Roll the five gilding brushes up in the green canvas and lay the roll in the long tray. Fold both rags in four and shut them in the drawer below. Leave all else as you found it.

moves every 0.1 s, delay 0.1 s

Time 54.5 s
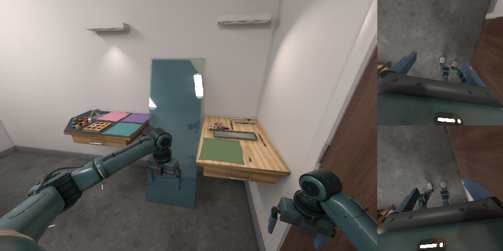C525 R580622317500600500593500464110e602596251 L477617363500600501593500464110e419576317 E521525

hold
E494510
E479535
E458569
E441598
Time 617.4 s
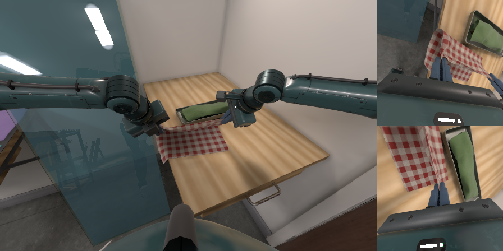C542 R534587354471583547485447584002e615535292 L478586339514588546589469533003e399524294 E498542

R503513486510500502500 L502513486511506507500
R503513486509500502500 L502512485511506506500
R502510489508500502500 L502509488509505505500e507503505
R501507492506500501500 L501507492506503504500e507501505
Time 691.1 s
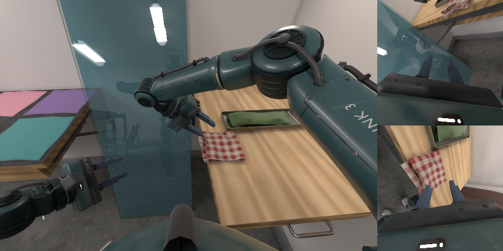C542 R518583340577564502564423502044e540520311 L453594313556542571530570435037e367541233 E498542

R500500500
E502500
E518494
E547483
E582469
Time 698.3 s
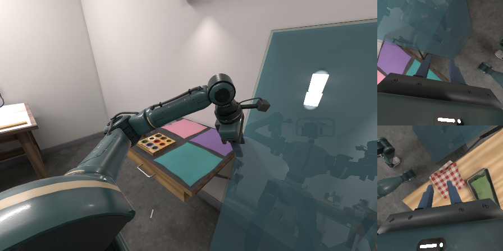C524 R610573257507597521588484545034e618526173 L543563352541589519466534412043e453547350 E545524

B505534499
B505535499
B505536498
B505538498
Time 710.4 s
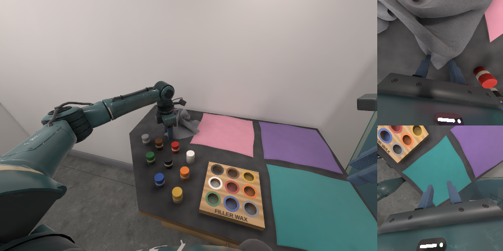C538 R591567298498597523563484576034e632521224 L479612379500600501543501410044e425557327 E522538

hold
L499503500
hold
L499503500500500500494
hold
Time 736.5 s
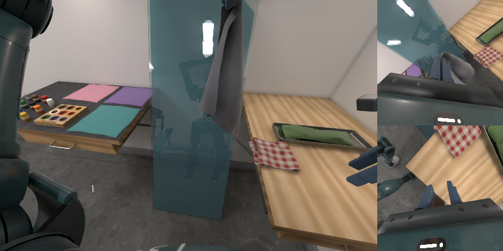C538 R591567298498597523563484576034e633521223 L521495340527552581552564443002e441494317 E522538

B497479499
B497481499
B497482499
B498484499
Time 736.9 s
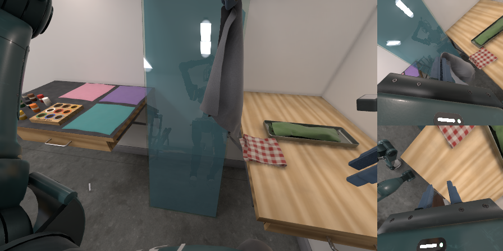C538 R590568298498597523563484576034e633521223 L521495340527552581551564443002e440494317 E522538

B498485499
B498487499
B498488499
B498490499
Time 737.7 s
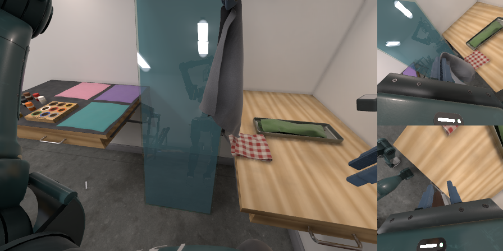C538 R591568298498597523563484576034e632521223 L521495340527552581552564443002e440494317 E522538

hold
hold
hold
hold
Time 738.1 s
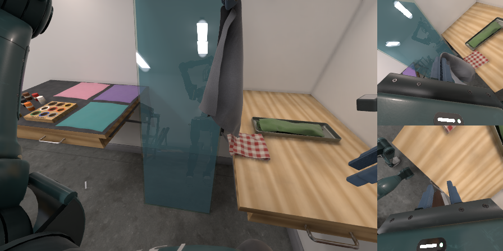C538 R591567298498597523563484576034e632521223 L521495340527552581552564443002e440494317 E522538

hold
E496500
E479500
E452500
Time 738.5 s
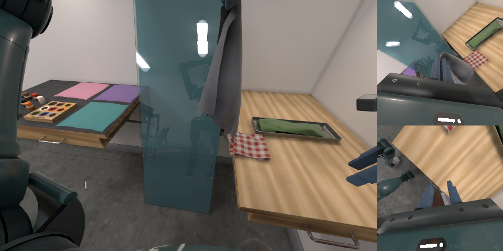C538 R590567299498597522563484576034e632521224 L520495340526552581552564443002e439494317 E522538

E428500
E424500
E443500
hold
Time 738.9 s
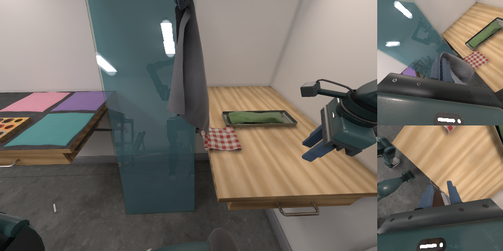C538 R572567317493597521544484588034e630521254 L494495341507552585564564456002e421494300 E508538

hold
hold
hold
hold
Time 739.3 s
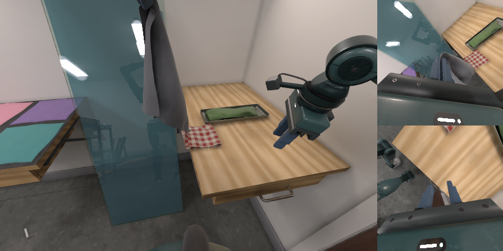C538 R562567324491597521534484593034e627521268 L482495340497552585568564464002e413494290 E502538

hold
hold
hold
R493499501501500503500
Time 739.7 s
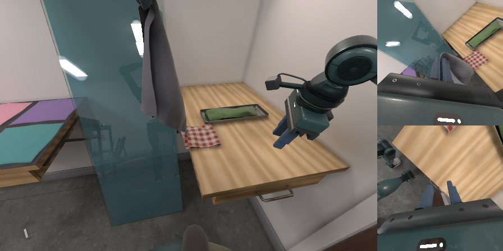C538 R562567324491597521534484593034e626521268 L481495340497552585568564464002e413494290 E502538

R484498503502499507500
R474496505502499512500
R467494506503499516500
R464494506504498517500
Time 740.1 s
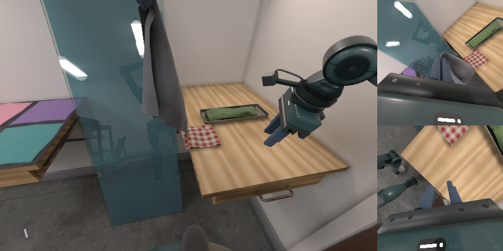C538 R554566326479595523535486593034e626521269 L481495340497552585568564464002e413494290 E502538

R464493506504498517497
R465493506504498517500e498504505
R464493507504498518500e498503505
R464493506504498518500
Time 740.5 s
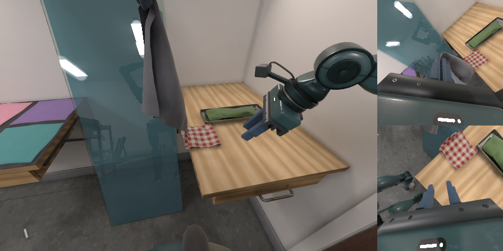C538 R537563329452584528535489593031e625524272 L482495340497552585568564464002e413494290 E502538

R465493506503499517500
R466492506503499517500
R466492506504498517500
R465492506504498517500
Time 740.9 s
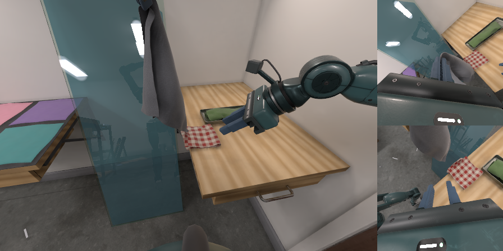C538 R522560331433568530535494593031e623527277 L482495340497552585568564464002e413494290 E502538

R465491506504498517497e493507512
R465491506504499518500
R466491506504499517500
R466491505504498517500
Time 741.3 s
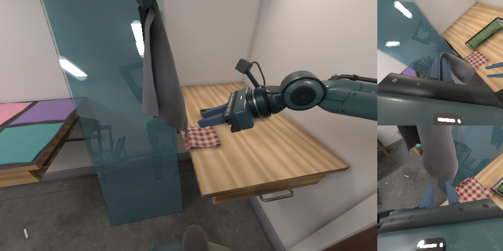C538 R508556334418548532534497594028e619531282 L481495340497552585568564464002e413494290 E502538

R467491505504498517500
R474493505503499514500
R481495504502499510500e491503510
R490497501501500506500e495500505
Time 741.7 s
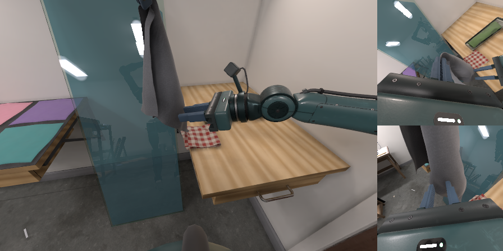C538 R496553336410529531532500595028e614535288 L481495340497552585568564464002e413494290 E502538

R497499500
R501500500500500500500
hold
hold
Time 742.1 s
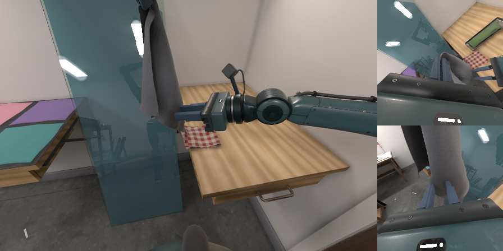C538 R496553336409528531532500595028e614535289 L482495340497552585568564464002e413494290 E502538

R500500500
hold
hold
hold
R499497496500499500500
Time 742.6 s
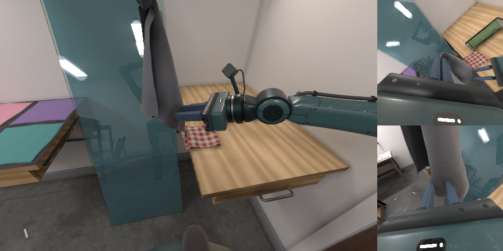C538 R496553336409528531533500595028e614535289 L481495340497552585568564464002e413494290 E502538

R498494492500497501500
R497491487501496501500
R496489483501495501500
R495487481500494501500
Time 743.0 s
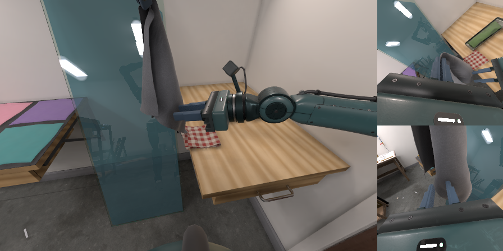C538 R494549331407526527528499596028e615536288 L481495340497552585568564464002e413494290 E502538

R495488482500494502500
R493490484500494502500
R491492488500495501500
R486497494
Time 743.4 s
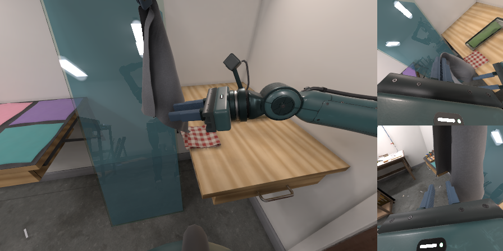C538 R492545324405525519520500598028e614538289 L481495340497552585568564464002e413494290 E502538

R483502500e488491511
R484504503e489490510
R488503503e490492508
R494502501
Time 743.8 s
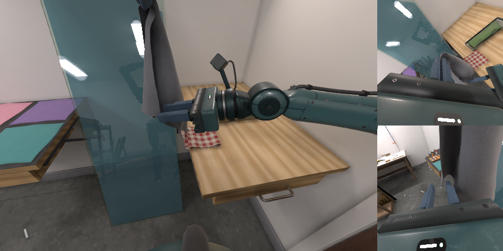C538 R485546324405525518519500598028e609534293 L481495340497552585568564464002e413494290 E502538

hold
hold
R500500500
hold
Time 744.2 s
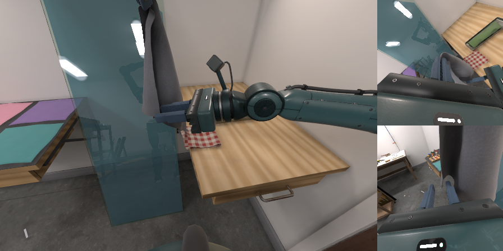C538 R485546325405525518519500598028e609534293 L482495340497552585568564464002e413494290 E502538

hold
hold
hold
R497501501
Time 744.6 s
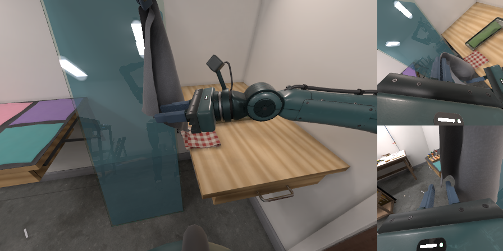C538 R485546325405525518519500598028e609534293 L481495340497552585568564464002e413494290 E502538

R494502502
R490503504
R489503504
R489503503
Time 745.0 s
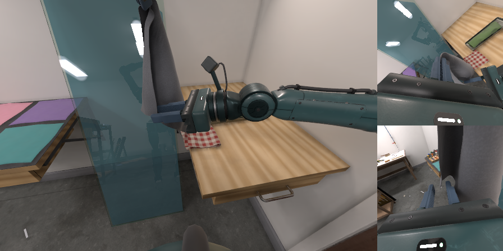C538 R481547326405525518519500598028e606533296 L481495340497552585568564464002e413494290 E502538

R493503503
R496501501
hold
hold
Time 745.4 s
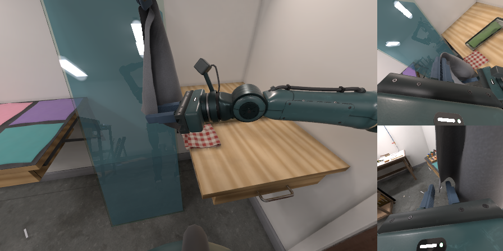C538 R479548326405525518519500598028e604532297 L482495340497552585568564464002e413494290 E502538

hold
R500500500500500500494
hold
R500500500500500500494
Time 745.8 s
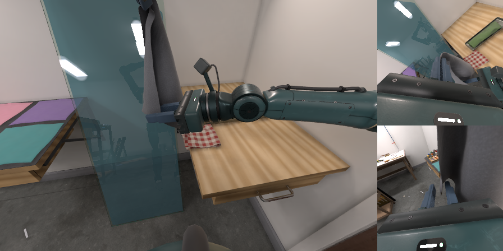C538 R479548326405525518519500598022e604532297 L482495340497552585568564464002e413494290 E502538

R500500500500500500494
R500500500500500500494
R500500500500500500494
R500500500500500500496
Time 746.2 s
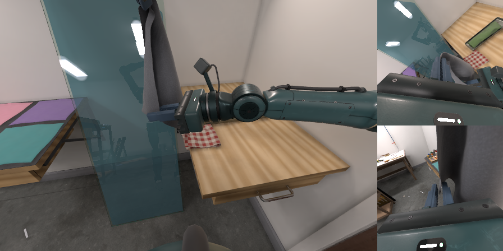C538 R479548326405525518519500598010e604532297 L481495340497552585568564464002e413494290 E502538

R500500500500500500497
R500500500500500500497
hold
hold
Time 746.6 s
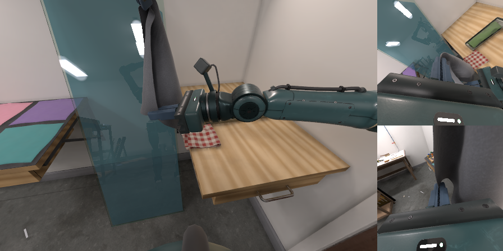C538 R479548326405525518519500598002e604532297 L481495340497552585568564464002e413494290 E502538

hold
R500500500500500500497
hold
hold
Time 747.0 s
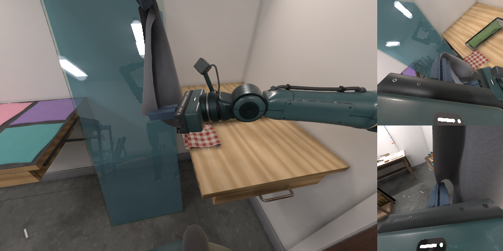C538 R479548326405525518519500598002e604532297 L481495340497552585568564464002e413494290 E502538

R500500500500500500504
hold
hold
hold
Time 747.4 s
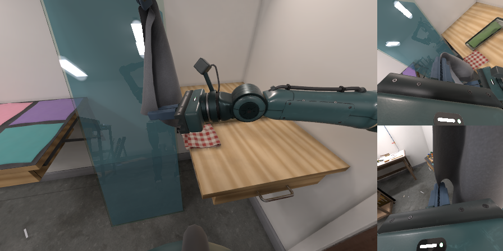C538 R479548326405525518519500598002e604532297 L481495340497552585568564464002e413494290 E502538

hold
hold
hold
hold
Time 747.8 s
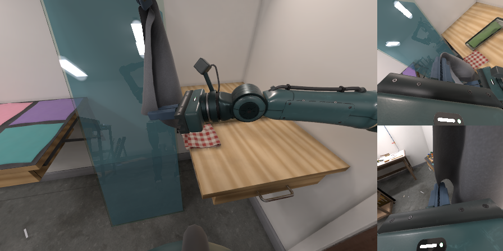C538 R479548326405525518519500598002e604532297 L481495340497552585568564464002e413494290 E502538

hold
R505500502500500498500 L500502499500501499500
R512499504500499496500 L499504499500503497500
R520498506501499494500 L499506499499504495500
R525497507501498492500 L499508498499505494500
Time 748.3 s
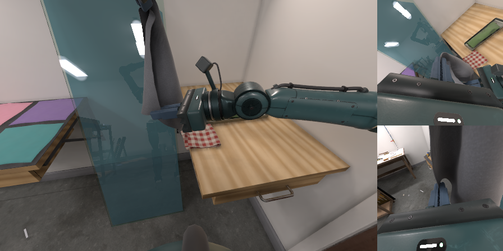C538 R482548327406528518518499598002e606535295 L481496340501552585569562462002e411496291 E502538

R527496508501498491500 L499509497499506493500
R527497508500498490500e512495490 L498510497498506493500
R528497508500499490500 L498509497498506493500
R528496508500499491500 L499509497499506493500
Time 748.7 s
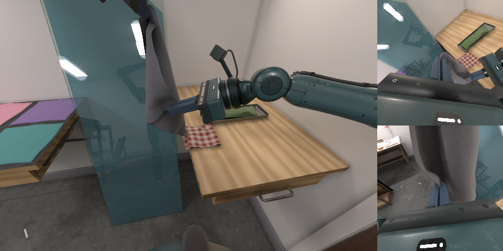C538 R494546331410540516516496599002e612534291 L481500338513553584571554455002e404502290 E502538

R527495507501498490500 L500510497499506493500
R526494508501498490500 L500512497498506493500
R524490508501498489500 L500515496498507492500
R523487509500498488500 L501518496498507491500
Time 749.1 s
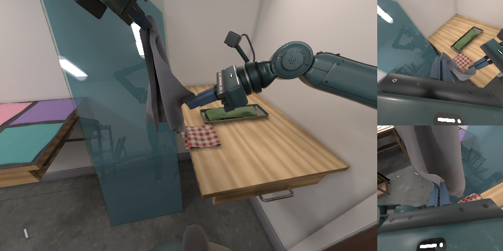C538 R504544333415551515513493599002e614532289 L481504337524553582572547449002e400507290 E502538

R522485509500498488500 L502519496499507491500
R522485509501498488500 L503519496499507492500
R523485508501498489500e496481499 L503519496498508492500
R523485508501498489500 L502519496498508491500
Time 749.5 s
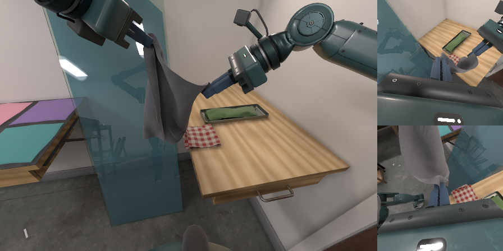C538 R513539337424564513509491599002e613526288 L481511336538550578571537441002e393516288 E502538

R521485508500498488500 L503519496498507491500
R518484507500498488500 L505521496498507492500
R513484506501498488500 L509523498499507492500
R508486504501498489500 L511524498499507492500e491519494
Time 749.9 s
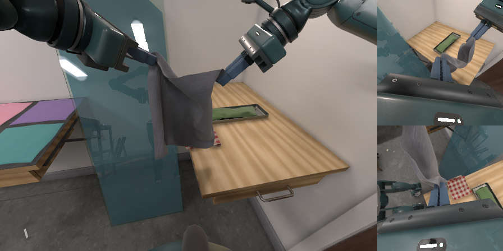C538 R523531341437577511504489599002e608517289 L483521334554546571568526431002e386527284 E502538

R505486504501498489500 L513525499498507492500e493516495
R505485504501498489500 L513525499498507492500
R506485504501498489500 L513525499499507492500
R506486503501499489500 L513525498499507492500
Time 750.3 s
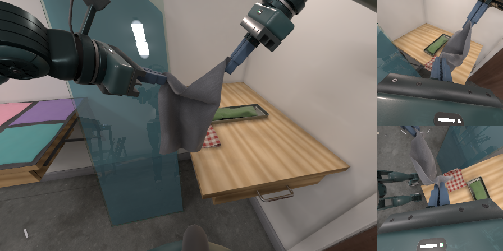C538 R526525342450586510499488599002e602510291 L489531334565540564563517424002e383535283 E502538

R506485504501499489500 L513525498498507492500
R505485504500498489500 L513524499498507492500
R503487503500498491500 L517521500499506493500
R500490502501499492500 L522518500499505494500
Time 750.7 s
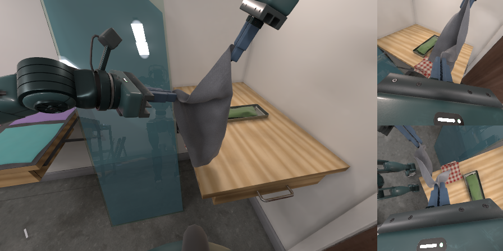C538 R528519344464593510494488599002e594503293 L494542333576534556557508418002e383543283 E502538

R500491501501499493500 L524516500499504495500
R499492501500499493500 L524516501499504495500
R499492502500498493500 L524516501499504495500
R499492502501498494500 L523515501499504495500
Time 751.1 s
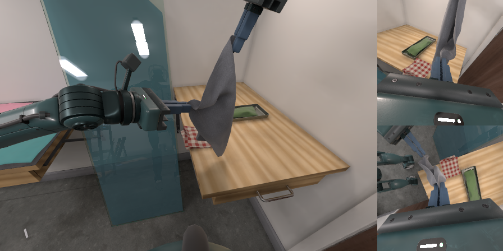C538 R528515344474596510492488599002e587499293 L504548334581528551552503415002e389550289 E502538

R500493501501499495500 L519513500499503496500
R500494500500500496500 L513509500500502497500e508508506
Re494494498 L507505500500501499500e504502503
hold
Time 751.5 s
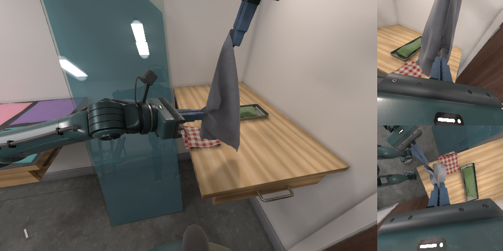C538 R528512345480598510490488599002e583496293 L511553334585524547549500413002e393554292 E502538

hold
hold
hold
hold
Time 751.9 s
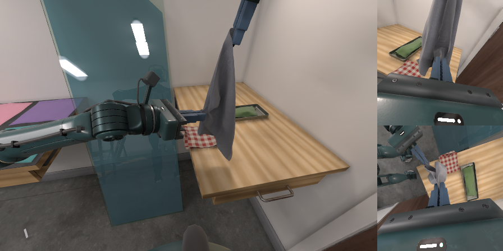C538 R528512345480598510490488599002e584496293 L512553334585524547549500413002e393554292 E502538

hold
hold
hold
hold
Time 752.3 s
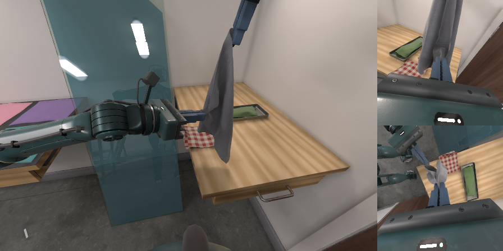C538 R528512345480598510490488599002e584496293 L512553334585524547549500413002e393554292 E502538

hold
hold
L500500500500500500510
L500500500500500500506
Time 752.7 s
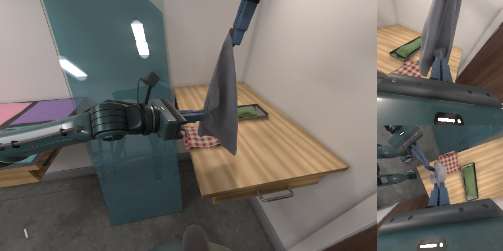C538 R528512345480598510490488599002e584496293 L512553334585524547549500413002e393554292 E502538

hold
hold
hold
hold
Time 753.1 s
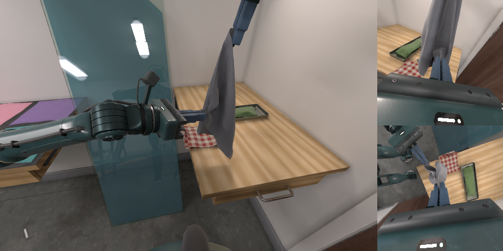C538 R528512345480598510490488599002e584496293 L512553334585524547549500413002e393554292 E502538

hold
hold
L499501500500500500511
L497503498
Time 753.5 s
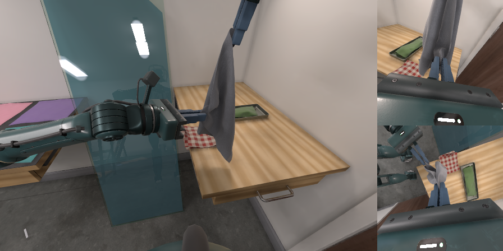C538 R528512345480598510490488599002e584496293 L512553334585524547549500413007e393554292 E502538

L494505497500500500515
L491507495
L490509495500500500504
L492508496
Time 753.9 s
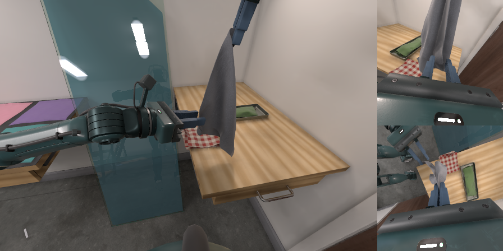C538 R528512345480598510490488599002e584496293 L509556332585524547549500413030e390555288 E502538

L495504497
hold
hold
L500501500
